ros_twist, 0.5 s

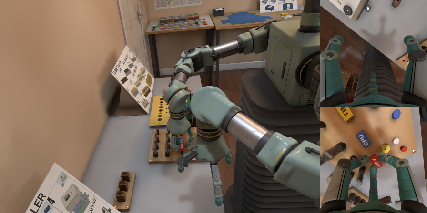R 480 73 53, 0 0 -100, -49 87 0, 24, tips 0 -19 146, 19 11 147, -15 8 145. L 394 363 202, 0 0 -100, 94 -34 0, 142, tips 0 82 147, 71 -41 147, -71 -41 147. Base. Camera 445 815 732, 11 -83 -54, -99 -5 -11

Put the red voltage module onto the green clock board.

right_twist: {linear: {x: -0.022, y: -0.222, z: 0.033}, angular: {x: 0.00, y: 0.00, z: 0.00}}
right_gripper: {position: 0.008}
right_thumb: {thumb_x: 0.000, thumb_y: 0.000, thumb_z: 0.000}
right_index: {index_x: 0.000, index_y: 0.000, index_z: 0.000}
right_middle: {middle_x: 0.000, middle_y: 0.000, middle_z: 0.000}
left_twist: {linear: {x: 0.000, y: -0.001, z: 0.000}, angular: {x: 0.00, y: 0.00, z: 0.00}}
left_gripper: {position: 0.142}
left_thumb: {thumb_x: 0.000, thumb_y: 0.000, thumb_z: 0.000}
left_index: {index_x: 0.000, index_y: 0.000, index_z: 0.000}
left_middle: {middle_x: 0.000, middle_y: 0.000, middle_z: 0.000}
cmd_vel: {linear: {x: 0.000, y: 0.000}, angular: {z: 0.000}}
